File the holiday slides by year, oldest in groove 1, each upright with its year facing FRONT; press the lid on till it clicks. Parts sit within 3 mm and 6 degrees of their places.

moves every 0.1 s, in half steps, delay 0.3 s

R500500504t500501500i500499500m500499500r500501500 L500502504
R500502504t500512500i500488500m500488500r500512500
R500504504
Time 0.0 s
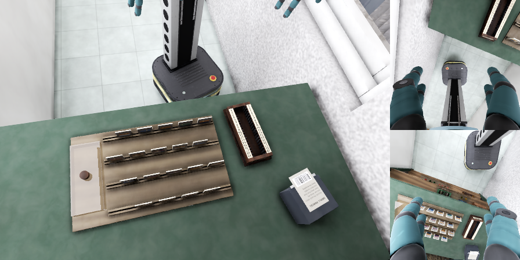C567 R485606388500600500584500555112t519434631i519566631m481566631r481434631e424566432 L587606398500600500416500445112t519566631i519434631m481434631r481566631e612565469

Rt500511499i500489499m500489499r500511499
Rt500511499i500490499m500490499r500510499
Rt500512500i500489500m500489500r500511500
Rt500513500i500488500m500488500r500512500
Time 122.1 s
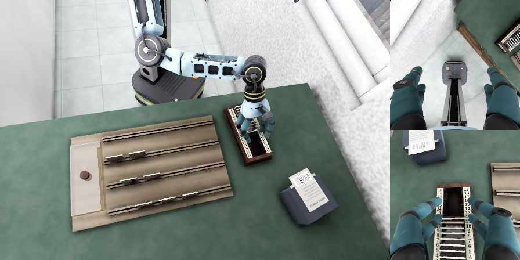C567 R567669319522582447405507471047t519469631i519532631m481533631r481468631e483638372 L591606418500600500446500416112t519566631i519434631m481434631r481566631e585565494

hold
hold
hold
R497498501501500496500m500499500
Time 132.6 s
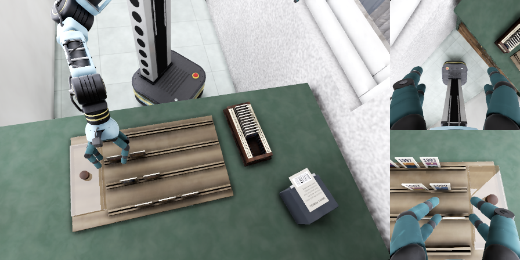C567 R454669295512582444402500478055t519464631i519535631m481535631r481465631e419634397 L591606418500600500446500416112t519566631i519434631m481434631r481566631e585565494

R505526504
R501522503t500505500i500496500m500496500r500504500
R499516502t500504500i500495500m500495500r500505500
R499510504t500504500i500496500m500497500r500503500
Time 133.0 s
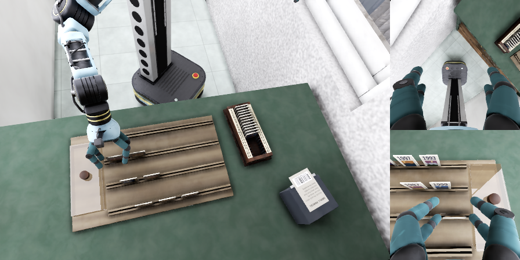C567 R454671296512582444402500479055t519464631i519535631m481535631r481465631e420634398 L591606418500600500446500416112t519566631i519434631m481434631r481566631e585565494

Rt500503500i500495500m500495500r500505500
Rt500505499i500491498m500490498r500510498
R499500502t500500501i500501500m500499500r500501500
Rt500498500i500503500
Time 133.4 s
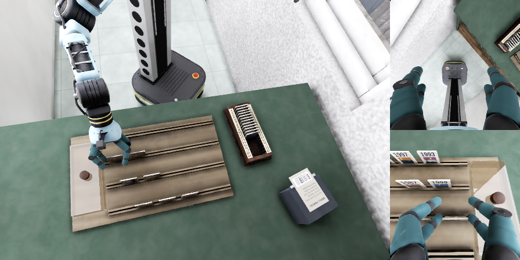C567 R454674296512582444402500479047t519469631i519531631m481532631r481468631e420635398 L591606418500600500446500416112t519566631i519434631m481434631r481566631e585565494

hold
Rt500499500
Re508512501
Re527536503
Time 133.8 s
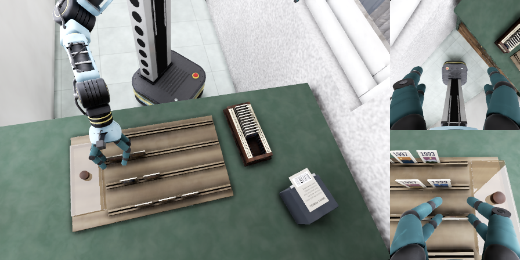C567 R454674296512582444402500479044t519469631i519530631m481532631r481468631e420635398 L591606418500600500446500416112t519566631i519434631m481434631r481566631e585565494

Rm500498499e547558506
Rr500502500e562568505
Rm500498500e571566502
Rm500498500e577562499
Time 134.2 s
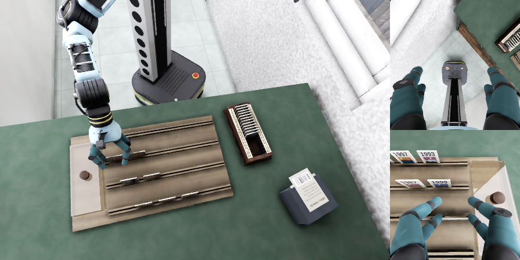C567 R454674296512582444402500478046t519469631i519531631m481532631r481468631e422637398 L591606418500600500446500416112t519566631i519434631m481434631r481566631e585565494

R501498503m500497500e572550495
R501490503500500500500e549528492
R501474503r500503500
R499450502
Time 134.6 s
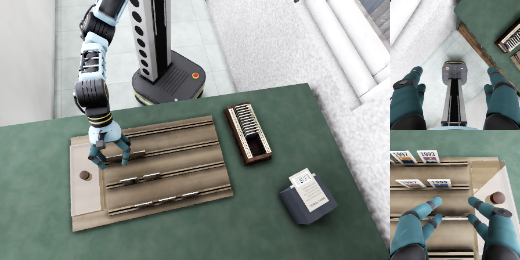C567 R454674296512582444402500478046t519469631i519531631m481532631r481468631e433649399 L591606418500600500446500416112t519566631i519434631m481434631r481566631e585565494

R505432504
R517426506m500497500
R537436509
R569454516501498498500
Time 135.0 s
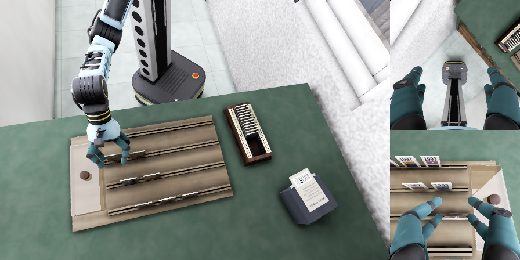C567 R454668296512582444402500478046t519469631i519531631m481532631r481468631e439652398 L591606418500600500446500416112t519566631i519434631m481434631r481566631e585565494

R596474521501498496500r500504499e517498481
R615488523502496494500e523502483
R620496525m500496500e527502482
R622500526500496494500e533504480
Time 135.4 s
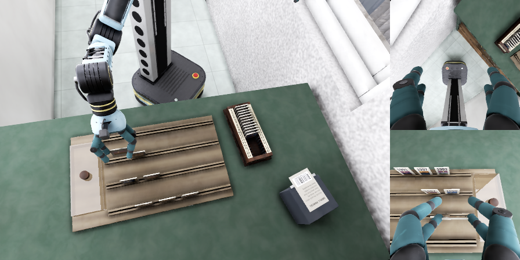C567 R463658297513582444402500478046t519469631i519531631m481532631r481468631e440650394 L591606418500600500446500416112t519566631i519434631m481434631r481566631e585565494

R622500526
R622500526500496494500
R622500526502496494500m500496499
R624500526502496494500r500504500
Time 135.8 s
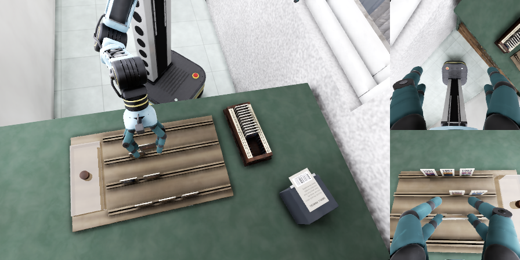C567 R484657301516582445403503477046t519469631i519531631m481532632r481469631e444651391 L591606418500600500446500416112t519566631i519434631m481434631r481566631e585565494

R624500526500496494500
R624500526500496494500m500496499
R622500526e564492476
R622500526502498494500e567490477
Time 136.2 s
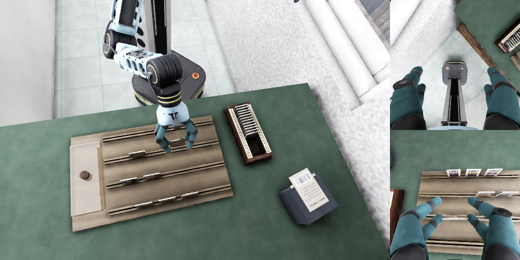C567 R505657305518582446403505475046t519469631i519531631m481531631r481468631e452651387 L591606418500600500446500416112t519566631i519434631m481434631r481566631e585565494

R622500526502496494500m500496499
R624500526501496492500
R624500526
R625500529500496494500r500505499
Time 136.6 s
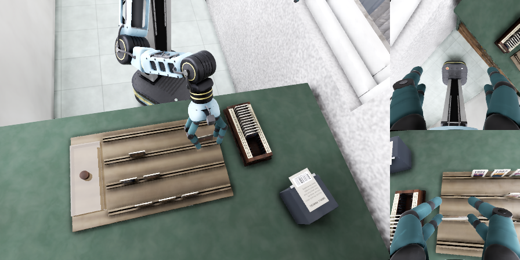C567 R527657309521582447404508474046t519469631i519531631m481531631r481468631e463650382 L591606418500600500446500416112t519566631i519434631m481434631r481566631e585565494

R622500528500496494500
R612498524500496494500
R596498521m500495500
R576500518499498496500
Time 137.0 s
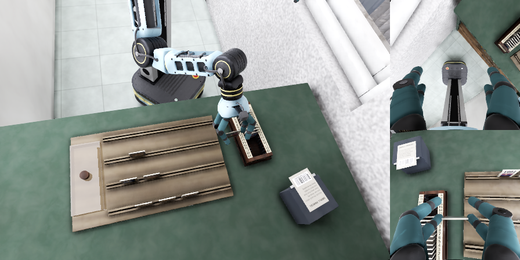C567 R549657313524582448404511473046t519469631i519531631m481531631r481469631e478649380 L591606418500600500446500416112t519566631i519434631m481434631r481566631e585565494

R554504515
R533510509
R515512505501498498500
R505510504
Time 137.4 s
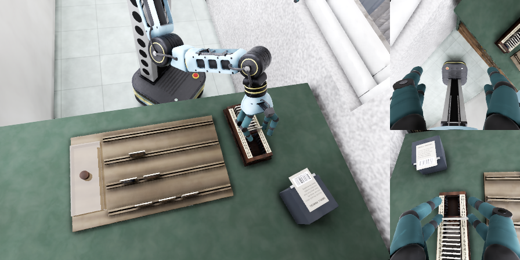C567 R565657316526581448405513472046t519469631i519531631m481532631r481469631e490646381 L591606418500600500446500416112t519566631i519434631m481434631r481566631e585565494

hold
R499502504
Rr500505499
hold
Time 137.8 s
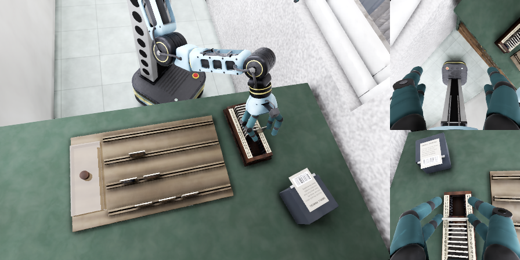C567 R568658317527581449405514471046t519469631i519531631m481531631r481469631e493645382 L591606418500600500446500416112t519566631i519434631m481434631r481566631e585565494

R499502502m500494499
R499516502
R499534502e494504500
R499540502
R497532501
R495522502
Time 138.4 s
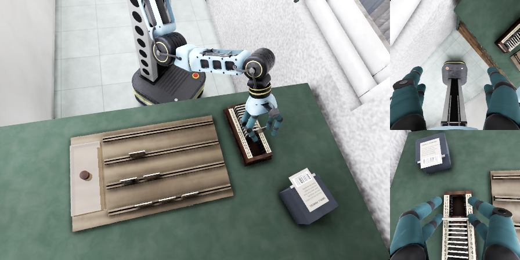C567 R568659317528581449405514471046t519469631i519531631m481531631r481469631e493646382 L591606418500600500446500416112t519566631i519434631m481434631r481566631e585565494

R493512502
R491506501
R492504499
R496508501499500502500
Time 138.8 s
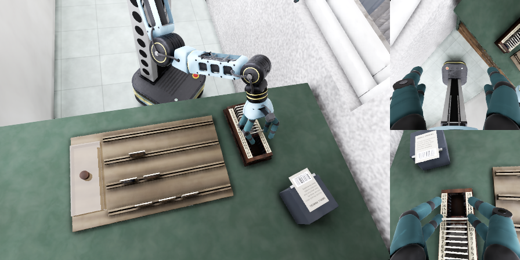C567 R568665317528581449405514471046t519469631i519531631m481531631r481469631e491647383 L591606418500600500446500416112t519566631i519434631m481434631r481566631e585565494

R501512503498500506500
R506518506496500511500
R511524506494500517500t500497500i500504501m500499500r500503500
R513526507493500519500
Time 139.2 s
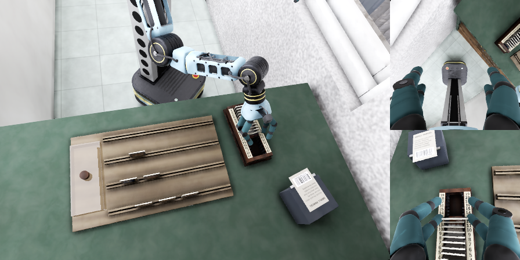C567 R567666316528581448405514471046t519469631i519531631m481531631r481468631e490648383 L591606418500600500446500416112t519566631i519434631m481434631r481566631e585565494

R511524506494500517500t500497500i500503500m500501500r500502500
R506516506t500497500i500503500m500503500r500499500
R502510505m500503500
Rt500498500m500503500r500498500
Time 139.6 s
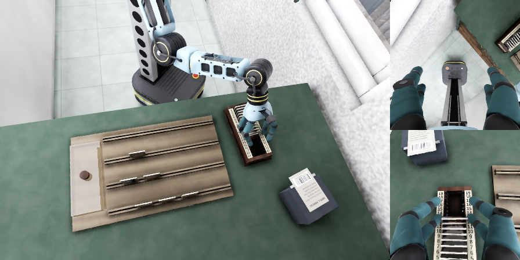C567 R569670317521582446404505471050t519467631i519533631m481531631r481467631e493647383 L591606418500600500446500416112t519566631i519434631m481434631r481566631e585565494

Rm500503500r500497500
Rr500497500
hold
hold
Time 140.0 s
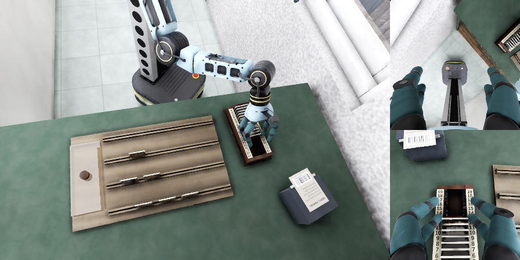C567 R569672317517582445404500471056t519464631i519536631m481534631r481467631e495646384 L591606418500600500446500416112t519566631i519434631m481434631r481566631e585565494

Rr500499500
Rt500501500i500499500m500499500r500501500
R499494504t500504499i500493499m500493499r500507499
R499486504t500501500i500499500m500499500r500501500
R497470501
R492458499
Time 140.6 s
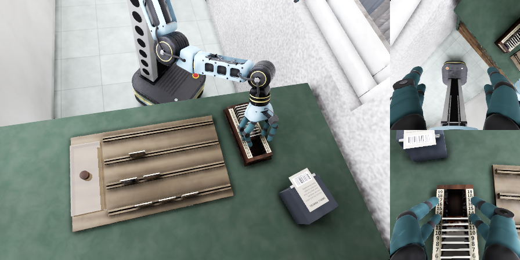C567 R569672317517582445404500471056t519464631i519536631m481536631r481464631e495646384 L591606418500600500446500416112t519566631i519434631m481434631r481566631e585565494

R470456489
R443466480500502500500
R414480468e442504478
R396492459500504500500
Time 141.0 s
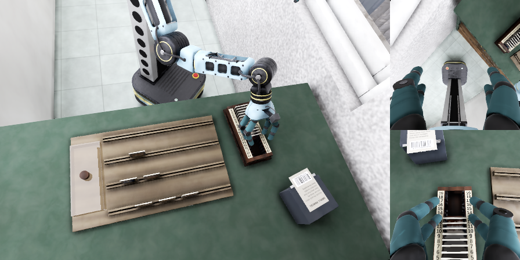C567 R569668317517582445404500471053t519465631i519534631m481534631r481466631e495645383 L591606418500600500446500416112t519566631i519434631m481434631r481566631e585565494

R383496453
R379500453499504502500
R377500453499504502500
R379500453
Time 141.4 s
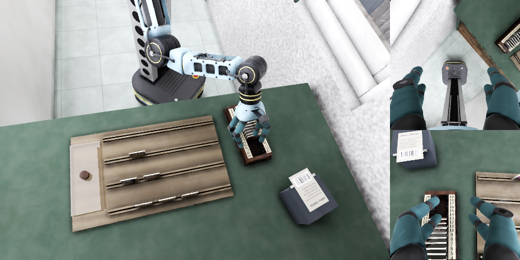C567 R556663312517582445404501472054t519465631i519535631m481534631r481466631e486646380 L591606418500600500446500416112t519566631i519434631m481434631r481566631e585565494

R379500453499504502500e424492494
R377500453499504502500
R377498453499504502500
R377500453500504500500
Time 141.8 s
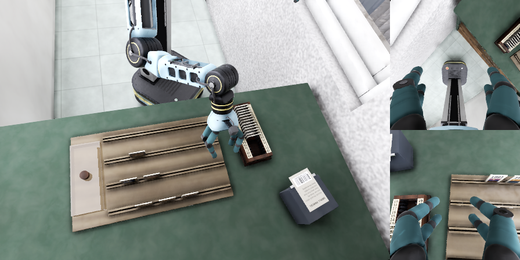C567 R535663303516582445404501473054t519465631i519535631m481534631r481466631e471648379 L591606418500600500446500416112t519566631i519434631m481434631r481566631e585565494

R377500453500504500500
R379500453499504502500
R386500456499504502500
R397502460499504502500
